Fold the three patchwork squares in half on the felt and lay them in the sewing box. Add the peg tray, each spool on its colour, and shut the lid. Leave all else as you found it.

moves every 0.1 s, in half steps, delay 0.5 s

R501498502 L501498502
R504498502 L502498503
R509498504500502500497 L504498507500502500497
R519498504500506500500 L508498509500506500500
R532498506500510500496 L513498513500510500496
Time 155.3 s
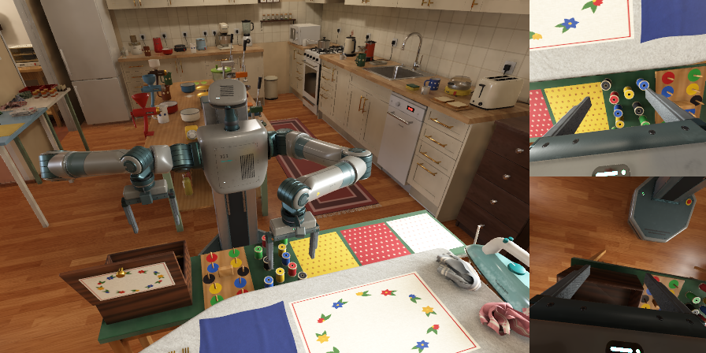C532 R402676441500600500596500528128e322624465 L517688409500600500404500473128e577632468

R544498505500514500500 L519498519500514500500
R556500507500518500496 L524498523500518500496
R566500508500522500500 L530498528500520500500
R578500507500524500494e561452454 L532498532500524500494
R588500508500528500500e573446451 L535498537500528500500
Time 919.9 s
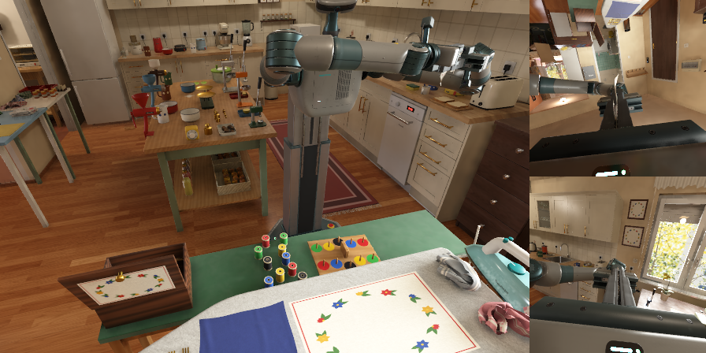C532 R653545495581500559559500419002e513538456 L634557481419500442558500419002e731596582

R496484500
R497484502
R496482500
R496482500
hold
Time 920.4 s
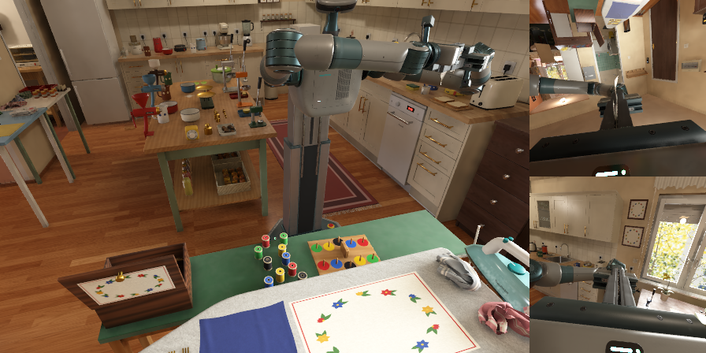C532 R653545494581500559559500419002e513538456 L634557480419501442558500419002e731596582

R494488502
hold
hold
hold
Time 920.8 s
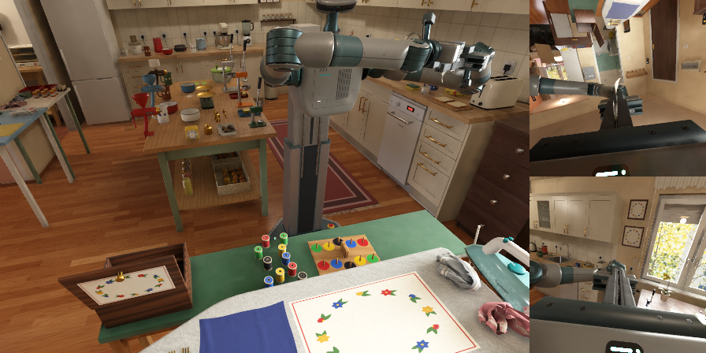C532 R653543495581501559559500419002e513537456 L634557481419501442558500419002e731596582

R496488500
R496486500
R496482500
R496482500
R494480502
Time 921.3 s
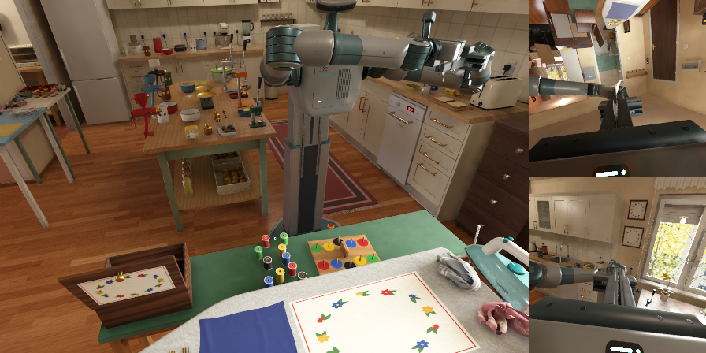C532 R653542495581501559559500419002e513536456 L634557481419501442558500419002e731596582

R494480502
hold
hold
hold
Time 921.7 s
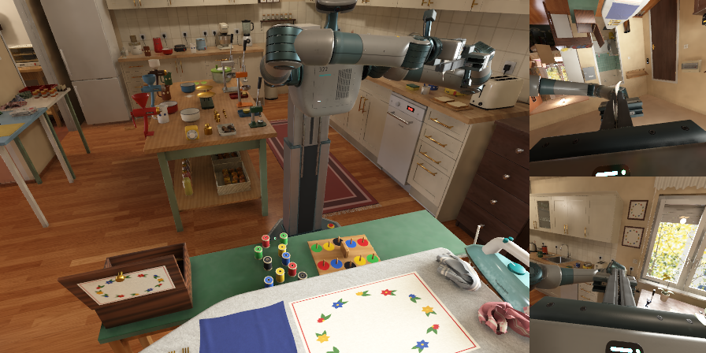C532 R653542495581501559559500419002e513535457 L634557481419501442558500419002e731595582

hold
R494486499
R494484499
R494480502
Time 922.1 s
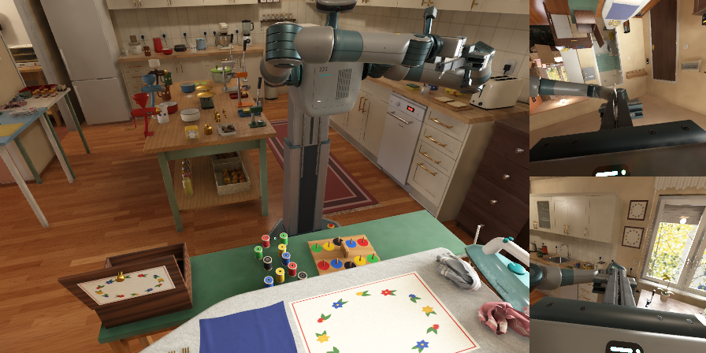C532 R653540495581501559559500419002e513534457 L634557481419502442558500419002e731595582

R494480502
R494480502
R493480500
hold
R494484499
hold
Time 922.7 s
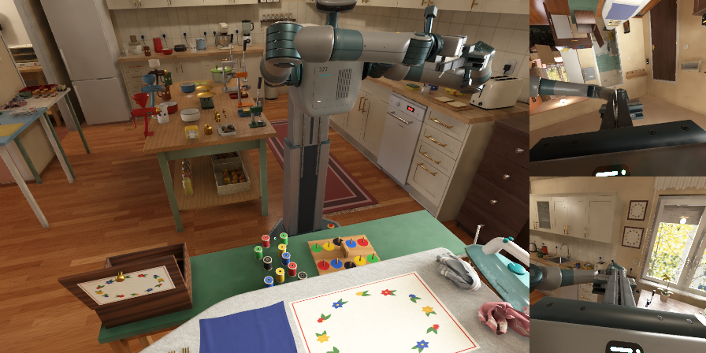C532 R653539495581501559559500419002e513534457 L634557481419502442558500419002e731595582

hold
hold
R493494500
R493498500
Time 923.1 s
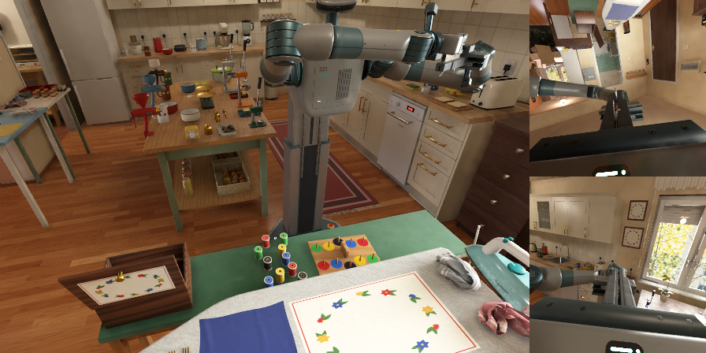C532 R653538495581501559559500419002e513533458 L634557481419502441559499419002e731595582

R493504500
R494506502
R494508502
R494510502
R496508500e503506498
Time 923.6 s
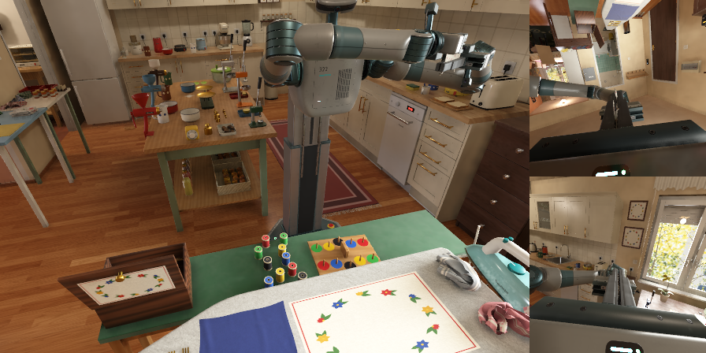C532 R653538495581501559559500419002e513533458 L634557481419502441559499419002e731595582

hold
R497502502
hold
hold
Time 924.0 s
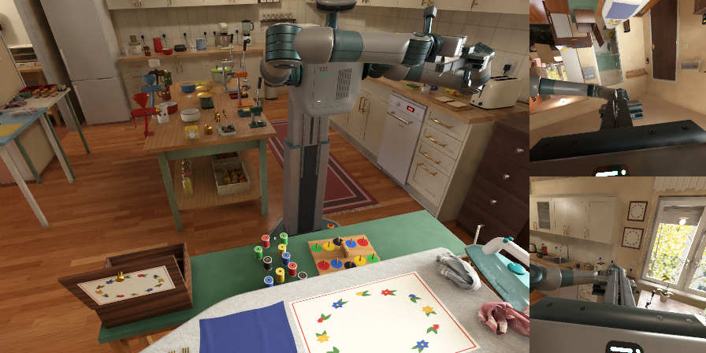C532 R653540494581500558558500419002e513535457 L634558480419501442558500419002e731596582

hold
L497498502500500500510
L497498502500500500507
hold
hold
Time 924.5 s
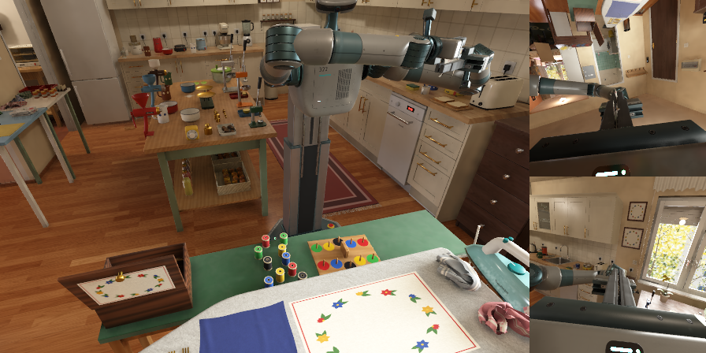C532 R653541494581500558558499419002e513535457 L634558481419500442558500419002e731597582

L497498502500500500522
hold
hold
hold
L495498503500500500530
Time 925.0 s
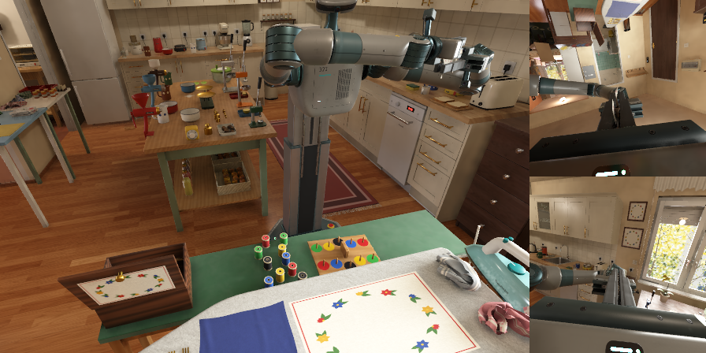C532 R653541494581500558558499419002e513535457 L634558480419500442558500419008e731597582

L493500507
L490504511500500500531
L492508521
L497510533499500498529
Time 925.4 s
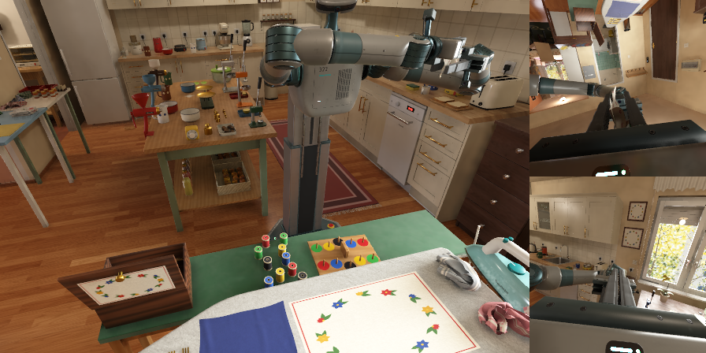C532 R653541494581500558558499419002e513535457 L634558480419500442558500419030e731597582

L500512545
L498516553499500498508
L497518554500500500500
L496516550
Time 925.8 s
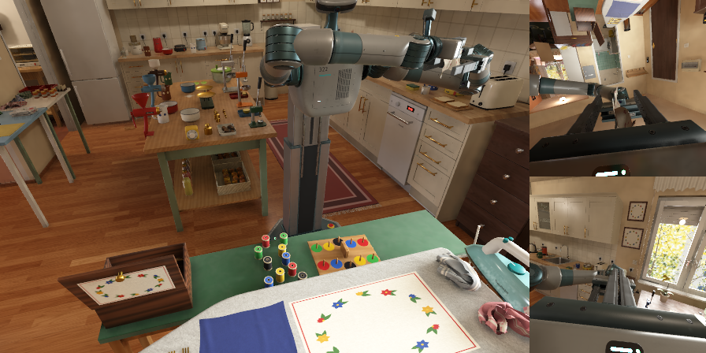C532 R653541494581500558558500419002e513535457 L634558481419500442558500419089e731596583

L496510535
hold
hold
L498500504
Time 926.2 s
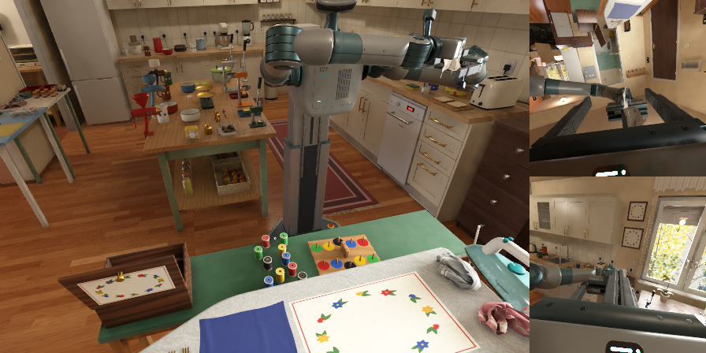C532 R653541494581500559559500419002e513535457 L634560487419500441559500419126e732595591

hold
hold
hold
hold
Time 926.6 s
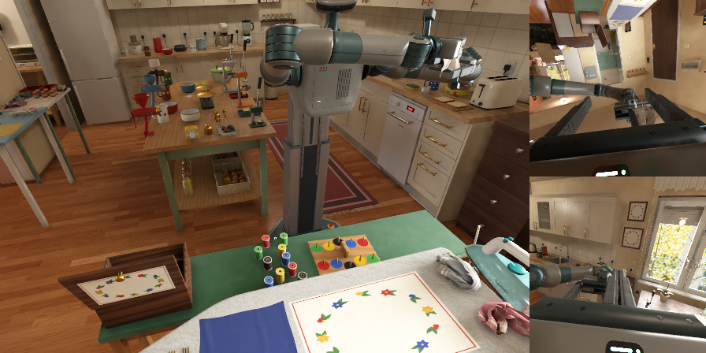C532 R653541495581500558558499419002e513535457 L634563493419500441559500419126e732592599

hold
hold
hold
hold
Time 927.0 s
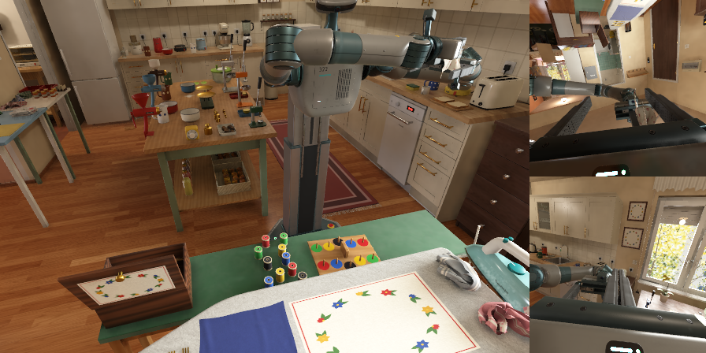C532 R653541494581500558558500419002e513535457 L634563493419500441559500419126e731592600

hold
R492498498500504500500
R486498492500508500500
R478498483500514500500
R471498476500518500500
R464498469500522500500
R461498468500526500500
R462498470500528500500
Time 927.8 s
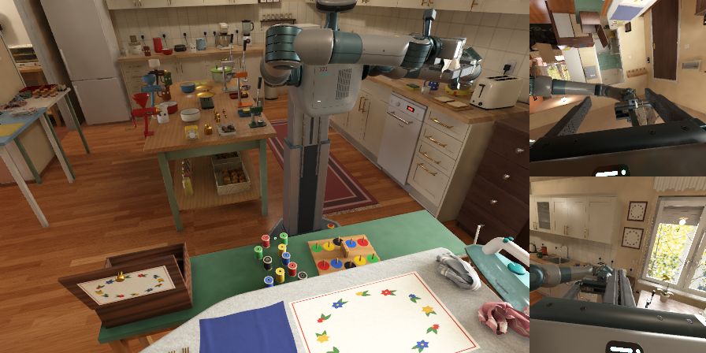C532 R653541494581500558558500419002e512535457 L634563494419500441559500419126e731592600

R464498473500530500500 L497498502
R470498479500532500500
R473498484500532500500
R474498486500536500500
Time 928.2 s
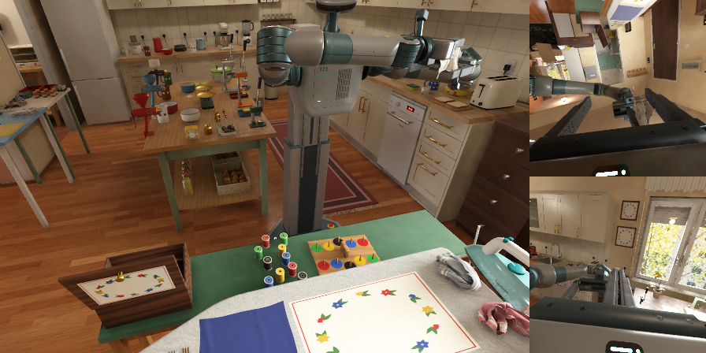C532 R649541491586500550550500414002e505536456 L634563494419500442558500419126e731592600

R474498486500540500500
R474498486499542498500e486566485
R474498486499544498500e499566484
R474500486500546500500e512554485
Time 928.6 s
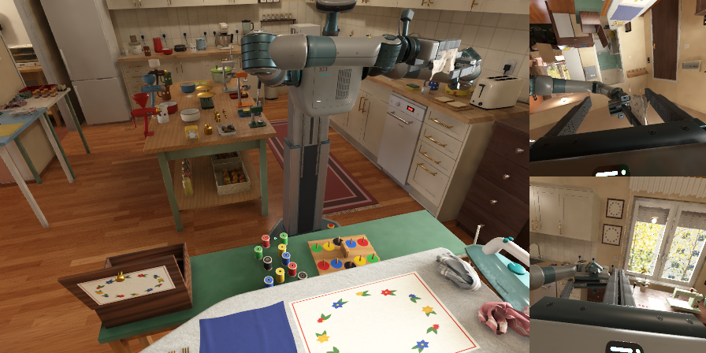C532 R644541485593500535535500407002e496539456 L634563493419500442558500419126e731592600

R474498486502546499500e521534489
R475498487502546499500
R476496489501542497500
R477496491499538498500
